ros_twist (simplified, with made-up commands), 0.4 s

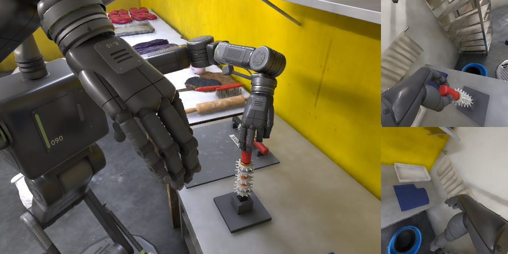R 552 -131 523, 0 0 -100, 100 0 0, 96, tips 15 -12 123, 21 106 124, 4 106 125, -13 107 122, -28 104 102. L 523 247 277, 0 -1 -100, -26 97 -1, 19, tips 20 -30 124, 24 -64 126, 6 -63 124, -10 -43 56, -22 -42 51. Base. Camera 750 -316 731, -50 67 -55, 82 58 -4

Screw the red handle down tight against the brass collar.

right_twist: {linear: {x: -0.001, y: 0.000, z: 0.000}, angular: {x: 0.00, y: 0.00, z: 0.00}}
right_gripper: {position: 0.096}
right_thumb: {thumb_x: 0.000, thumb_y: 0.000, thumb_z: 0.000}
right_index: {index_x: 0.000, index_y: 0.000, index_z: 0.000}
right_middle: {middle_x: 0.000, middle_y: 0.000, middle_z: 0.000}
right_ring: {ring_x: 0.000, ring_y: 0.000, ring_z: 0.000}
right_little: {little_x: 0.000, little_y: 0.000, little_z: 0.000}
left_twist: {linear: {x: 0.000, y: 0.000, z: -0.001}, angular: {x: 0.00, y: 0.00, z: -0.13}}
left_gripper: {position: 0.004}
left_thumb: {thumb_x: -0.003, thumb_y: -0.002, thumb_z: -0.002}
left_index: {index_x: 0.000, index_y: 0.000, index_z: 0.000}
left_middle: {middle_x: 0.000, middle_y: 0.000, middle_z: 0.000}
left_ring: {ring_x: 0.000, ring_y: 0.000, ring_z: 0.000}
left_little: {little_x: 0.000, little_y: 0.000, little_z: 0.000}
cmd_vel: {linear: {x: 0.000, y: 0.000}, angular: {z: 0.000}}
